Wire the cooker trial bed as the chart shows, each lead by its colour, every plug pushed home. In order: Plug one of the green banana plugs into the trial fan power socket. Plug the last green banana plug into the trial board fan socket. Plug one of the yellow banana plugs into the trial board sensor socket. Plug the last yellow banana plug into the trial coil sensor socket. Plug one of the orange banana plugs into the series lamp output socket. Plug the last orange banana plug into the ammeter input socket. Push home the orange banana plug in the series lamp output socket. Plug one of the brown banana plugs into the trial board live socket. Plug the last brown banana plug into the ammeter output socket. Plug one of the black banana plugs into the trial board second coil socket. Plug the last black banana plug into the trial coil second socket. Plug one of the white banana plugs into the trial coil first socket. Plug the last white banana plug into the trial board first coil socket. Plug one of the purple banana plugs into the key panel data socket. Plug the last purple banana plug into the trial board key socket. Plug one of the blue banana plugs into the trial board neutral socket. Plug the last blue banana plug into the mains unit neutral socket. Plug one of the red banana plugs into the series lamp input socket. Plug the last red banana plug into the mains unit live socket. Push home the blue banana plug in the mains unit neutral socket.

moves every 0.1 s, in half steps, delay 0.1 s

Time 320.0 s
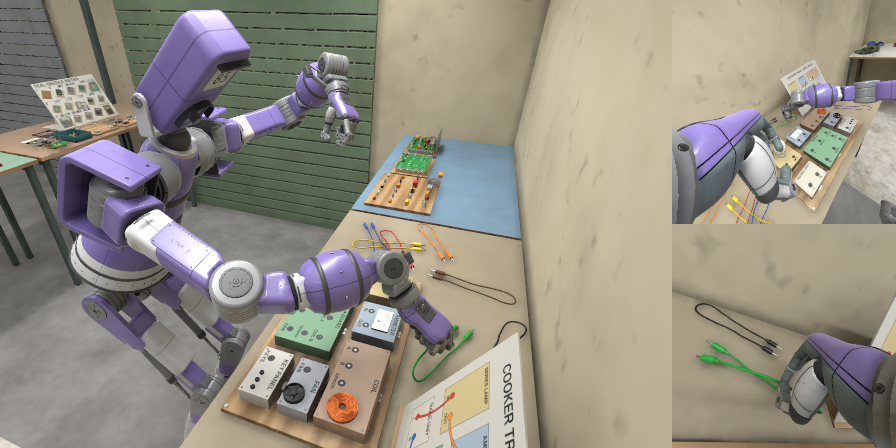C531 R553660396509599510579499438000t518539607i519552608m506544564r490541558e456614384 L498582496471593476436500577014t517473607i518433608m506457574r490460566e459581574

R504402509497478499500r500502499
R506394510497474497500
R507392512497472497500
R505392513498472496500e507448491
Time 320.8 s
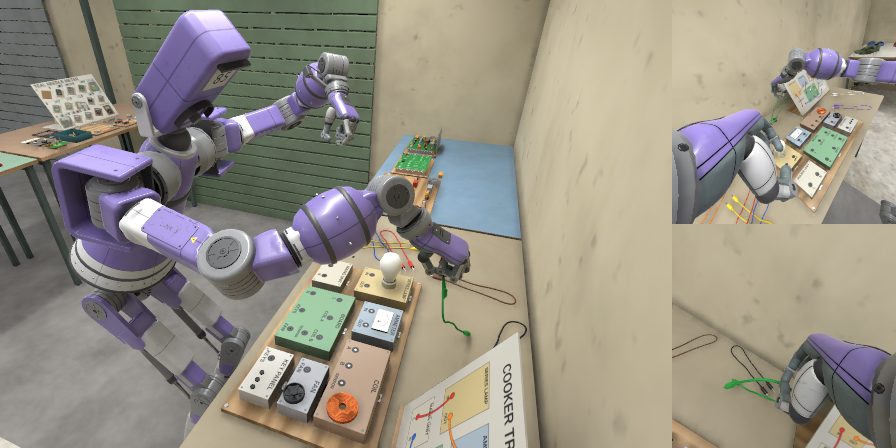C531 R554615400510599509596493474000t518539607i519552608m506545564r490543556e458594378 L498583496471593476436500577014t517473607i518433608m506457574r490460566e459581574

R475414486497472497500 L499506487500502500500
R468422479497472497500 L497518467500506500500
R457432470497472497500 L495530446500508500500
R447442461497474497500 L494536431500508500500
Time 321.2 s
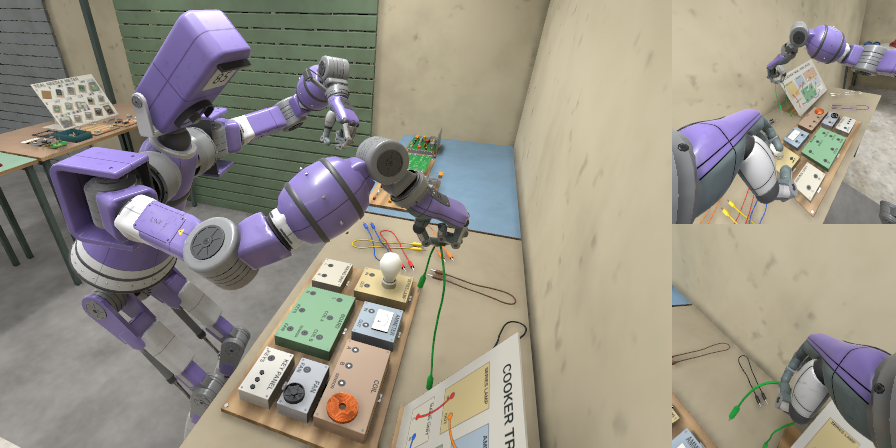C531 R548596397511599508599489496000t518539607i519552608m506545564r490543556e456587374 L497585492471593477438500579014t517473607i518433608m506457574r490460566e461582573

R438448454497476497500e458488450 L492542417498510501500
R429460449497476499500t500507497i501494496m500500499e450490445 L491546409498512501500
R421470444499478498500t501508496i502493495 L490550407500512500500
R414476442499478498500i502492495r500500499 L490550407500512500500
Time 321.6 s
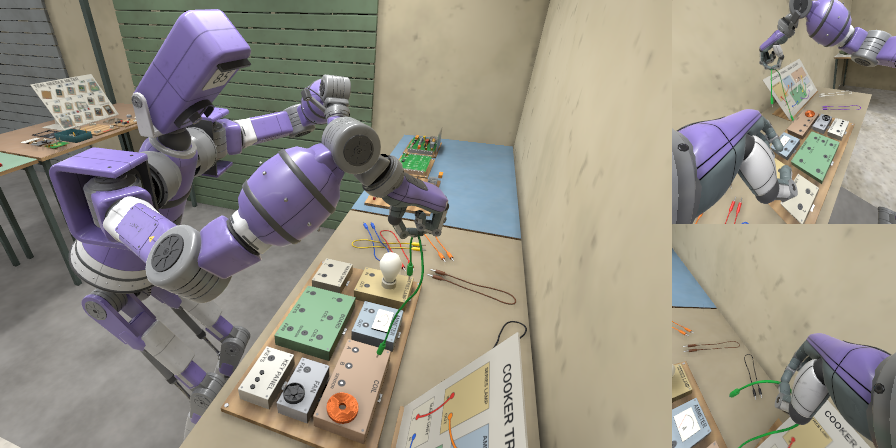C531 R534586387512599507598487514000t518539607i519552608m506545563r490543557e448584364 L495595473468593479445500583014t517473607i518433608m506457574r490460566e468585565

R408482444497478499500t500509495i501491494 L489548405500514500500
R406488450497480499500t499510494i498491494 L492548406499514498500e539516437
R402490456497480499500 L492550406499512498500
R400490465498478501500 L489550405500512500500
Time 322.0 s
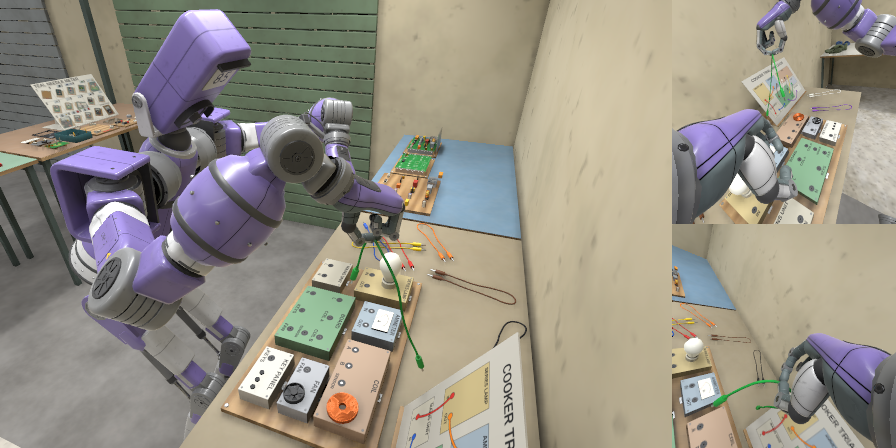C531 R511582374513599507594485532000t519539607i521552608m506545563r490543556e428586349 L493607450467593483455500589014t517473607i518433608m506457574r490460566e480590547

R403492479498478501500i500490493 L490550407498512501500
R406490493498478501500 L492550406497512499500
R406490508497478499500 L491550404499512498500
R411490521499478498500 L489548405500512500500e515516416
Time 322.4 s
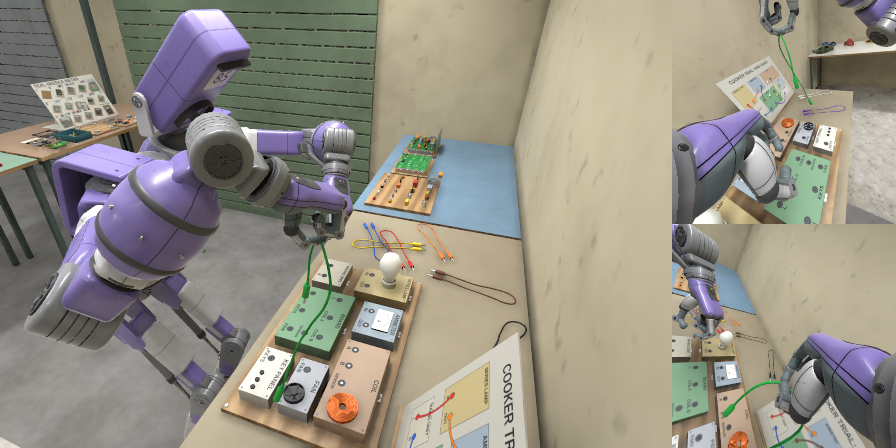C531 R493580372513599507588485546000t518539607i519552608m506545563r490543556e417587344 L491616432465593486463500593014t517473607i518433608m506457574r490460566e484595534

R420490532500480500500 L490548407500512500500e510514414
R430488541498480501500e455490490 L491550404499514498500e504518410
R440490544498484501500 L492550406497512499500
R452490546500486500500 L493550408499512498500
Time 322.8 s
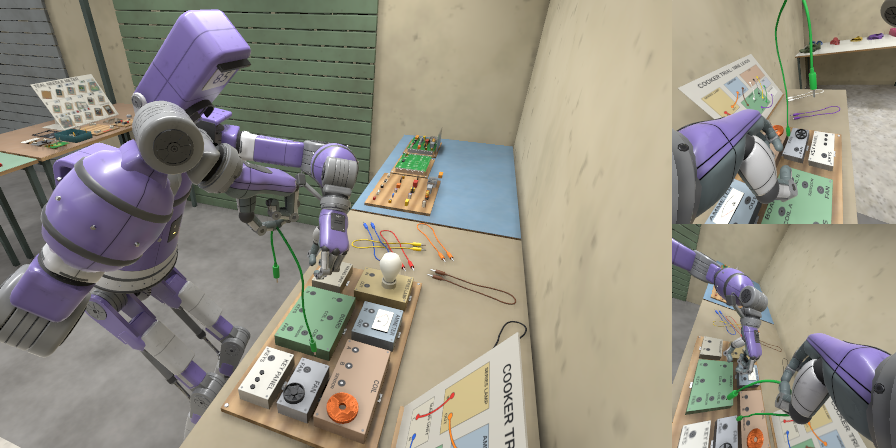C531 R475577381514599506579485560000t518539607i519552608m506545563r490543556e403585341 L488629409463593490473500596014t517473607i518433608m506457574r490460566e486600509

R463492543501488502500 L492544417499510498500
R472492542501490502500t501509495i502491494 L492540423500510500500
R482494535500492500500t500506497i501494496 L496530441500508500500e485502437
R490496528t500505497i501495497 L496524454497506499500e490490454
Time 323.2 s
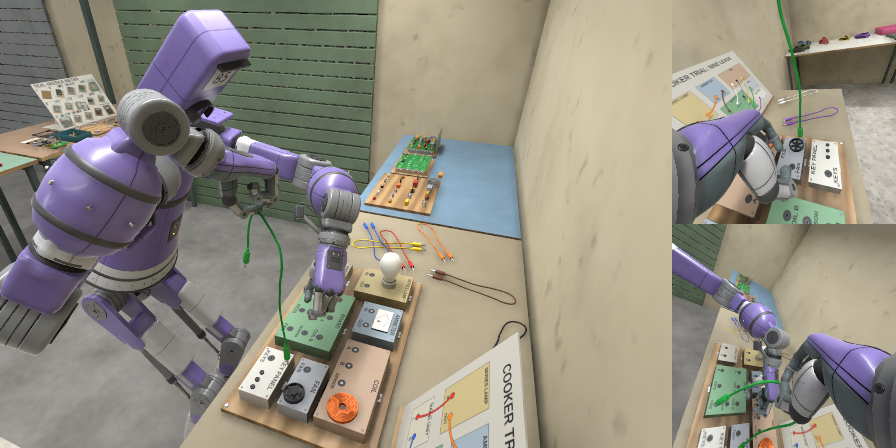C531 R469576389513599507575486565000t518539607i519552608m506545563r490543556e403585341 L486636394463593493480499598014t517473607i518433608m506457574r490460566e484602495

R494496517502498499500 L498516468e493488473
R497498508r500500501
Rm500500501 L499502498500500500500
hold
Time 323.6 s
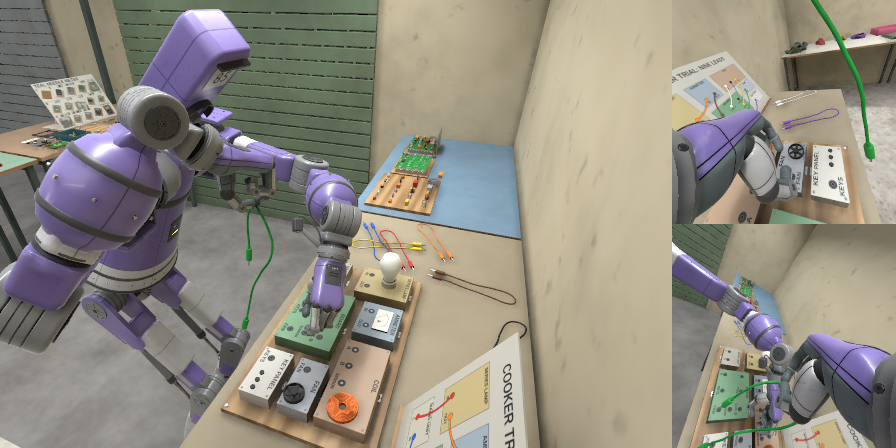C531 R467575392514599508574485566000t518539607i519552608m506545563r490543556e403584341 L486639389463593493482500598014t517473607i518433608m506457574r490460566e482601488

L500500500
hold
hold
hold
